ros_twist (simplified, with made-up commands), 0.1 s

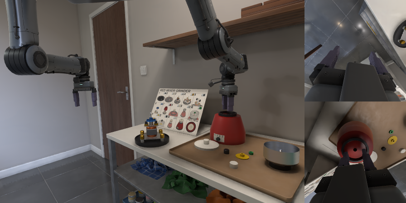R 398 -528 177, 0 0 -100, -99 -15 0, 42. L 381 234 231, 0 0 -100, -15 -99 0, 94. Base. Camera -559 -178 365, 99 5 -14, 5 -100 -5

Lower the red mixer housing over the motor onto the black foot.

right_twist: {linear: {x: 0.000, y: 0.000, z: 0.000}, angular: {x: 0.00, y: 0.00, z: 0.00}}
right_gripper: {position: 0.042}
left_twist: {linear: {x: 0.000, y: 0.000, z: 0.000}, angular: {x: 0.00, y: 0.00, z: 0.00}}
left_gripper: {position: 0.094}
cmd_vel: {linear: {x: 0.000, y: 0.000}, angular: {z: 0.00}}
